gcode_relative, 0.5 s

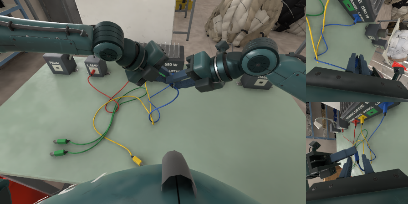R 449 -13 986, 25 75 -61, 24 -66 -71, 30. L 473 11 984, 39 -61 -69, 24 -66 71, 11. Base. Head 7 48. Camera 107 10 1274, 66 8 -74, 12 -99 0

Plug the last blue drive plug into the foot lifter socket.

T1 G91 G1 X0.1 Y0.4 Z-0.2 A0.0 B0.0 C0.0 S0.0
T2 G91 G1 X0.0 Y0.0 Z0.0 A0.0 B0.0 C0.0 S0.0
